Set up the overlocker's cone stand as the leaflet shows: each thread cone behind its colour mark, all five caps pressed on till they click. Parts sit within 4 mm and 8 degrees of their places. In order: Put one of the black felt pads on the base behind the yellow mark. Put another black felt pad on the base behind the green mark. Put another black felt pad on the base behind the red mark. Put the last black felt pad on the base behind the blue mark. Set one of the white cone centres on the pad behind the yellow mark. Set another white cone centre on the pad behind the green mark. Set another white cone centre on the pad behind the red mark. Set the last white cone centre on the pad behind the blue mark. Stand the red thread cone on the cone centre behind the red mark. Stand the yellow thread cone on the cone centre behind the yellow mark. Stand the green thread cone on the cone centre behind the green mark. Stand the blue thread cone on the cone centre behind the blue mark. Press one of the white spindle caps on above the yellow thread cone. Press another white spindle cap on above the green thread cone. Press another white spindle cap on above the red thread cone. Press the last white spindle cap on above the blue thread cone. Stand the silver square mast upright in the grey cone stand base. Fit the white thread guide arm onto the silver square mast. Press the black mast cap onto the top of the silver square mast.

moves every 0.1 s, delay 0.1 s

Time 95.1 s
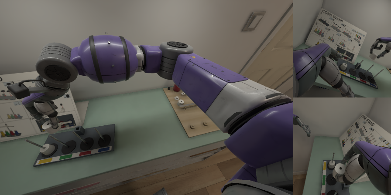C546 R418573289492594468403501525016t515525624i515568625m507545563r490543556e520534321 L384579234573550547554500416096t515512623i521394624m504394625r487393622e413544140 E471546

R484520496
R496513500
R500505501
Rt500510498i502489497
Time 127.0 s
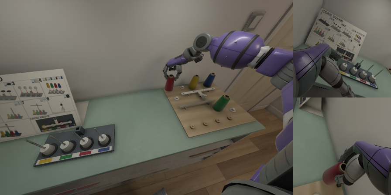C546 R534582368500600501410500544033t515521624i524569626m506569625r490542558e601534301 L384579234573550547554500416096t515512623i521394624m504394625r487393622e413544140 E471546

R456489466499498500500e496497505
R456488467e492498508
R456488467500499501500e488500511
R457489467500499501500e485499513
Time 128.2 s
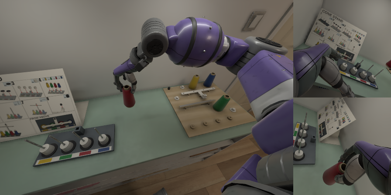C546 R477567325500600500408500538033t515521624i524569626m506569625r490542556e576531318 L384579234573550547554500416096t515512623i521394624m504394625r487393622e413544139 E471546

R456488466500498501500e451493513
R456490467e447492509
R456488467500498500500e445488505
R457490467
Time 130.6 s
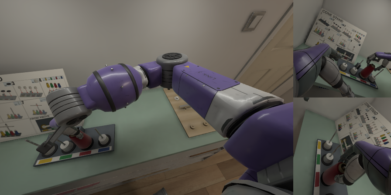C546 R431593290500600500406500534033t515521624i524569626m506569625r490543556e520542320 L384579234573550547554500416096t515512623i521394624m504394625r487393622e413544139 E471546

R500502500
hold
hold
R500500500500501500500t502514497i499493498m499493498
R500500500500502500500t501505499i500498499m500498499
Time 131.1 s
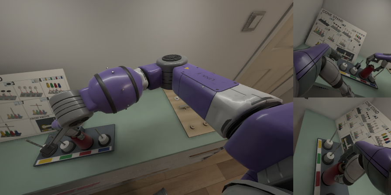C546 R431595290500600500406500534033t515521624i524569626m506569625r490543556e520543320 L384579234573550547554500416096t515512623i521394624m504394625r487393622e413544140 E471546

R500500500500502500500t500499500i500501500m500501500
R500500500500502500500t500499500i500501500
R500500500500502500500t500498500i500502500m500502500
R500498500500502500500t500498500i500502500m500502500
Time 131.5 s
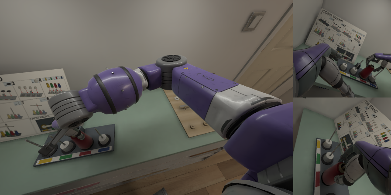C546 R431595290500600500407500537036t515519624i524570626m506571625r490543556e520544319 L384579234573550547554500416096t515512623i521394624m504394625r487393622e413544140 E471546

R500488499t500495500i500507500m500506500r500499501
R500475500t500491500i500511500m500511500r500499505e498483502
R503463502500498500500t500487500i500515500m500515500r500497507e503476504
R508457506t500491500r500498507e509473505
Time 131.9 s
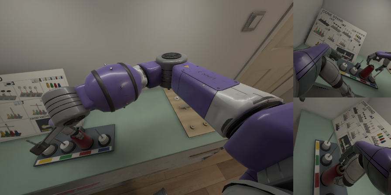C546 R431589290500600500408500538048t515514624i524578626m506578625r490542558e519540320 L384579234573550547554500416096t515512623i521394624m504394625r487393622e413544139 E471546

R523469516r500499505
R538486525500501499500
R546497530500503499500
R547499531500503500500e557499506
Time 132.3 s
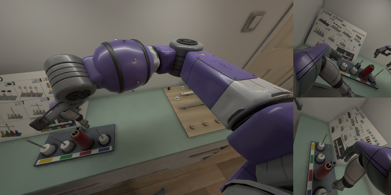C546 R439577294500600500407500537068t515505624i524588626m506588625r490540565e531533323 L384579234573550547554500416096t515512623i521394624m504394625r487393622e413544140 E471546

R546500531500504500500e558498502
R546501530500504499500e555499497
R546502530500504499500e556500493
R546502531500504499500e556499489
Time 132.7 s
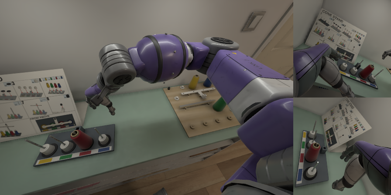C546 R461576309500600500409499542068t515505624i524588626m506588625r490540566e555533324 L384579234573550547554500416096t515512623i521394624m504394625r487393622e413544140 E471546

R545501530500504499500e552499485
R545501530500504500500e548499481
R546502530499504500500e549499477
R547501531500504500500
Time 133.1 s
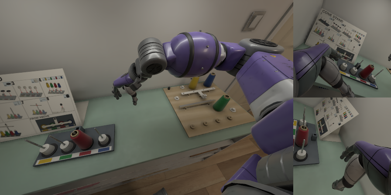C546 R481576322500600500412500548068t515505624i524588626m506588625r490540566e578532317 L384579234573550547554500416096t515512623i521394624m504394625r487393622e413544139 E471546

R545500531500504499500
R546502531500505499500
R545501530500504500500
R545501530500504500500
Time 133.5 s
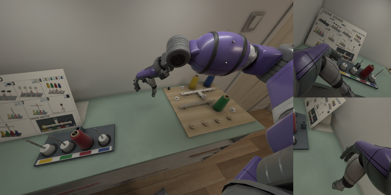C546 R499578334500600500415500552068t515505624i524588626m506588625r490540566e596532306 L384579234573550547554500416096t515512623i521394624m504394625r487393622e413544140 E471546

R547502531500504500500
R546502530500504499500
R547501531500505499500
R545501531500505500500
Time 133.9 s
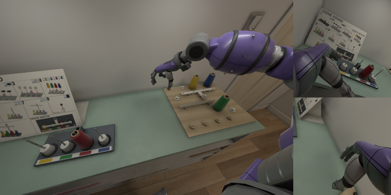C546 R522578349500600500419500558068t515505624i524588626m506588625r490540566e605531296 L384579234573550547554500416096t515512623i521394624m504394625r487393622e413544140 E471546

R546501531500504500500
R545501530500504500500
R545501530500504500500
R547502531500504499500
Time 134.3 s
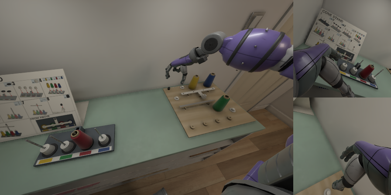C546 R542579362500600500423500563068t515505624i524588626m506588625r490540566e609531292 L384579234573550547554500416096t515512623i521394624m504394625r487393622e413544140 E471546

R546502530501504499500
R546502530501504500500
R546503530500504500500
R545504531500504499500
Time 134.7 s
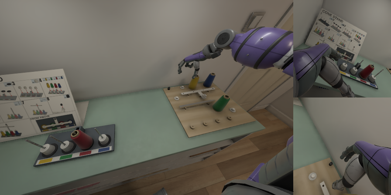C546 R562579375499600500426500568068t515505624i524588626m506588625r490540566e609531292 L384579234573550547554500416096t515512623i521394624m504394625r487393622e413544140 E471546

R544507530500505499500
R542510528500504499500e483503520
R532513521501503499500e485501517
R519513514
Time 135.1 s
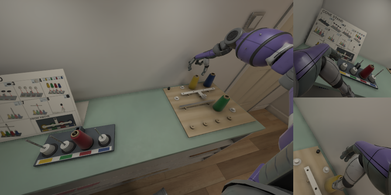C546 R582583388500600499430501572068t515505624i524588626m506588625r490540566e603533300 L384579234573550547554500416096t515512623i521394624m504394625r487393622e413544140 E471546

R509510506
R503504502500501499500
hold
hold
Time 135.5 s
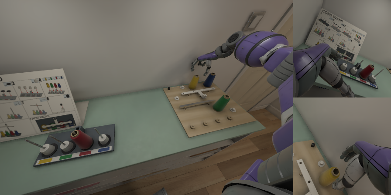C546 R587586391500600500432500573068t515505624i524588626m506588625r490540566e599533303 L384579234573550547554500416096t515512623i521394624m504394625r487393622e413544139 E471546

R499506499t500503500i500498500m500497500
R498514499t500506500i500496500m500495500
R499520499i500496500m500495500
R500521500t500505500i500495500m500495500
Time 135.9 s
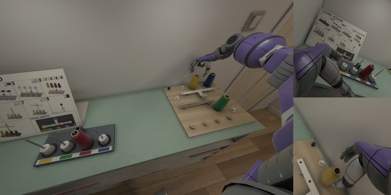C546 R587589391501600500432501573063t515508624i524586626m506586625r490540566e600534303 L384579234573550547554500416096t515512623i521394624m504394625r487393622e413544140 E471546

R500518500t500504500i500495500m500495500
R500513500t500504500i500495500m500495500
R500507500t500504500i500495500m500495500
Rt500504500i500495500m500495500
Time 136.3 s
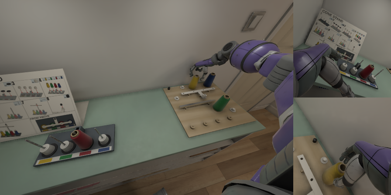C546 R587596391501600500432501573051t515513624i524580626m506579625r490540566e599536303 L384579234573550547554500416096t515512623i521394624m504394625r487393622e413544139 E471546

Rt500504500i500495500m500495500
Rt500504500i500495500m500495500
Rt500504500i500494500m500495500
Rt500504500i500494500m500495500
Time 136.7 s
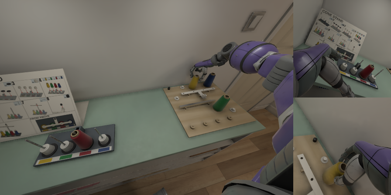C546 R587597391501600500432500573041t515518624i524575626m506574625r490540566e599537303 L384579234573550547554500416096t515512623i521394624m504394625r487393622e413544140 E471546

Rt500504500i500494500m500495500
Ri500498499m500499499
Rt500511498i499496499m500497498r500500498
Rt501517496i499493498m500494497r500500497
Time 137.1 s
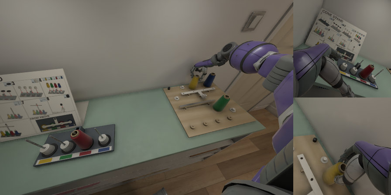C546 R587597391501600500432500573035t515519625i524569626m506569626r490540566e599537303 L384579234573550547554500416096t515512623i521394624m504394625r487393622e413544140 E471546

R500498500t501518496i499492498m500492498r500500497
R500491500t501518496i499490498m500491498r500500497
R497482498500500501500r500500497
R486477491500498501500t501515497i499491498m499492498r500500497
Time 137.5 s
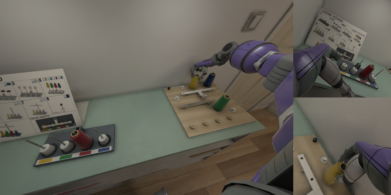C546 R587596391501600500432501573033t515522624i524570625m506570625r490541562e599536303 L384579234573550547554500416096t515512623i521394624m504394625r487393622e413544139 E471546

R472478484500496500500t501513497i499492498m499493498r500501497
R461481478500495500500t502515497r500501497
R456486475500495500500t502517496i498491498m500492497
R455490474500494500500t502518496i498490498r500501498
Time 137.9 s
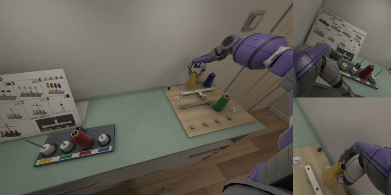C546 R576587385500600500429500570033t515521624i524569625m506569625r490541558e605533297 L384579234573550547554500416096t515512623i521394624m504394625r487393622e413544140 E471546

R453491474499494501500m500492497
R452492473499494501500t501518496r500501499
R452492473500494501500
R454492473500494500500
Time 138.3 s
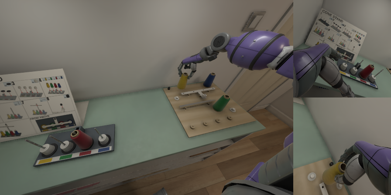C546 R556583374500600500423500564032t516521624i523569626m506569625r490542556e608531294 L384579234573550547554500416096t515512623i521394624m504394625r487393622e413544140 E471546

R453492473500494500500
R454492474499494501500
R453492474499494501500e492498512
R453492474500494500500
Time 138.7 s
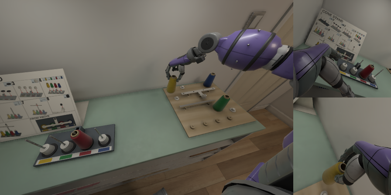C546 R536579362500600500418500557032t516521624i523569626m506569625r490543556e606532295 L384579234573550547554500416096t515512623i521394624m504394625r487393622e413544140 E471546

R452492474500494500500
R453493473499494500500
R454492473499494501500
R454492474500494501500e477498520
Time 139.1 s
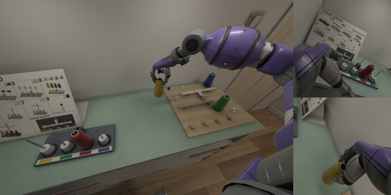C546 R515576351501600500413501549032t516521624i523569626m506569625r490543556e600532302 L384579234573550547554500416096t515512623i521394624m504394625r487393622e413544140 E471546

R453492473500494500500e473496522
R453492474500494500500
R453492474500494501500
R454492474500494501500
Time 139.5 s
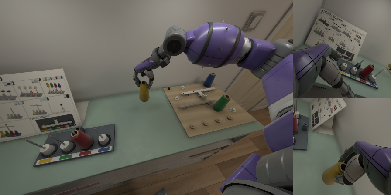C546 R497573341500600500410500543032t516521624i523569626m506569625r490543556e589531311 L384579234573550547554500416096t515512623i521394624m504394625r487393622e413544140 E471546

R453492473500494500500
R453492473500494500500e457494518
R454492474500494501500e458492514
R455492474500495501500e455494512
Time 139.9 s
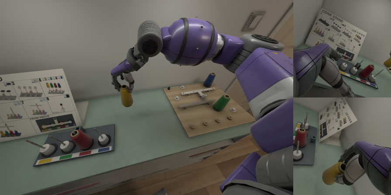C546 R477570329500600500406500534032t516521624i523569626m506569625r490543556e572529320 L384579234573550547554500416096t515512623i521394624m504394625r487393622e413544139 E471546

R454492474500495500500e453495510
R454493474500494500500t500518496e450493506
R452490473500494501500
R453493473500494501500
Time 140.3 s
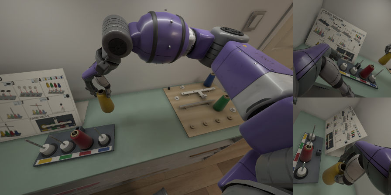C546 R454566317500600500403500525032t516521624i523569626m506569625r490543556e551526324 L384579234573550547554500416096t515512623i521394624m504394625r487393622e413544140 E471546

R453493473500494501500
R454492474500494500500
R453491473500494500500e449491488
R454492474501494501500e452491485
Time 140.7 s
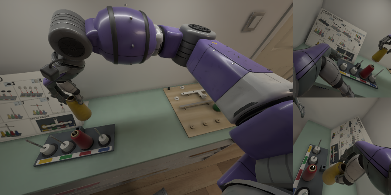C546 R436563307500600499402500518032t515521624i523569626m506569625r490543556e529525323 L384579234573550547554500416096t515512623i521394624m504394625r487393622e413544140 E471546

R454492474501494501500e454494482
R453494473500494501500e453496478
R453494474500495501500e454494474
R453498474500495501500e458490471
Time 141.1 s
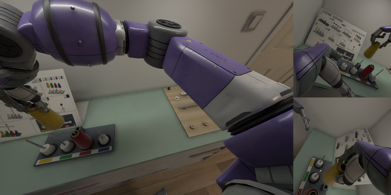C546 R413560294500600500400501508032t515521624i523569626m506569625r490543556e508522315 L384579234573550547554500416096t515512623i521394624m504394625r487393622e413544140 E471546

R457501475500495501500e460492469
R467506481500496501500
R479510489501497501500
R491508497
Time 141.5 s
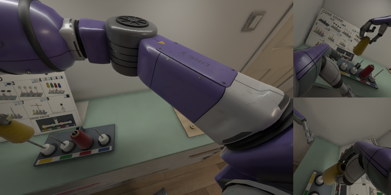C546 R395560284501600500400501500032t515521624i523569626m506569625r490543556e492519303 L384579234573550547554500416096t515512623i521394624m504394625r487393622e413544140 E471546

R497502500500500501500
hold
hold
R501509500
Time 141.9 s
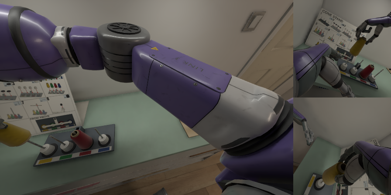C546 R393562283500600500400500499032t515521624i523569626m506569625r490543556e489521301 L384579234573550547554500416096t515512623i521394624m504394625r487393622e413544140 E471546

R501520500
R500531501
R500539501
R500544500e500521501
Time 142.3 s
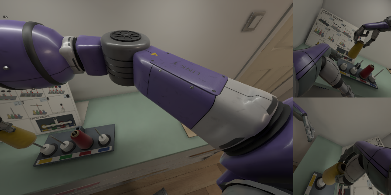C546 R393570283500600500400500499032t515521624i523569626m506569625r490543556e490525302 L384579234573550547554500416096t515512623i521394624m504394625r487393622e413544140 E471546

R500542500e500519500
R500535500
R500528499
R500520500e500518498
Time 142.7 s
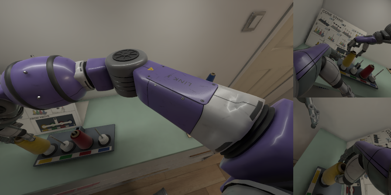C546 R393588283500600500400500499032t515521624i523569626m506569625r490543556e490534302 L384579234573550547554500416096t515512623i521394624m504394625r487393622e413544140 E471546

R500514500e501517498
R500508500
R500502500
hold
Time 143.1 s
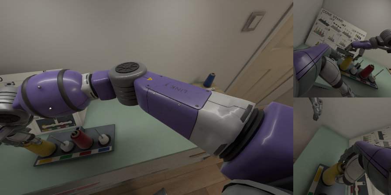C546 R393595283500600500400500499032t515521624i523569626m506569625r490543556e490541301 L384579234573550547554500416096t515512623i521394624m504394625r487393622e413544140 E471546

hold
R500500500500501500500t500509498i500495499m500496499
R500500500500502500500t499500500i500499500m500499500
R500500500500502500500t500499500i500501500m500501500
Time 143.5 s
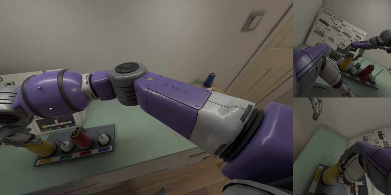C546 R393595283500600500400500500033t515521624i524569626m506569625r490543556e490541301 L384579234573550547554500416096t515512623i521394624m504394625r487393622e413544140 E471546

R500500500500502500500t500499500i500502500m500502500
R500500500500502500500t501499500i500503500m500502500
R500498500500502500500t500498500i500503500m500503500
R500488500t500493500i500509500m500509500r500499504
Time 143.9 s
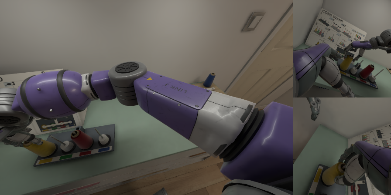C546 R393595283500600500400500503037t515519624i524572626m506571625r490543556e490541301 L384579234573550547554500416096t515512623i521394624m504394625r487393622e413544140 E471546

R501476500t500488500i500513500m500514500r500498506
R503463502500499500500t500488500i500513500m500514500r500498507
R508458505t500493500r500499505
R523469514500505499500r500500504e520479519
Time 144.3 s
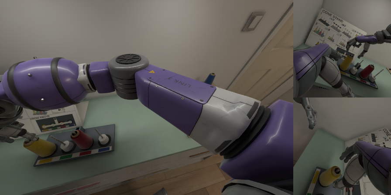C546 R394582283499600500400499503065t515506625i524586626m506586626r490540563e490536302 L384579234573550547554500416096t515512623i521394624m504394625r487393622e413544140 E471546

R539486523500512499500e535485529
R546495527500515500500e541492530
R547498528500515500500e541495526
R548501528499516499500e541496522
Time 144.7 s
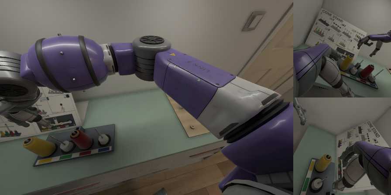C546 R408576291499600500402499517068t514505625i524588626m506588626r490541566e503529312 L384579234573550547554500416096t515512623i521394624m504394625r487393622e413544139 E471546

R548502527499516499500e542498519
R548501528500517499500e542498516
R546502527500516499500e542499513
R548502528500516499500e542499510
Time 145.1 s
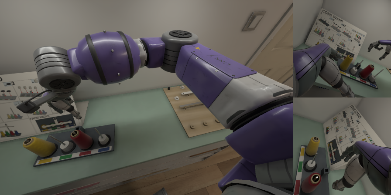C546 R431576305499600500410499543068t514505625i524588626m506588626r490541566e522528321 L384579234573550547554500416096t515512623i521394624m504394625r487393622e413544139 E471546

R547502528500516499500e544499508
R548502528500517499500e543499505
R548502528500517499500e542500502
R547501526500516499500e543500500
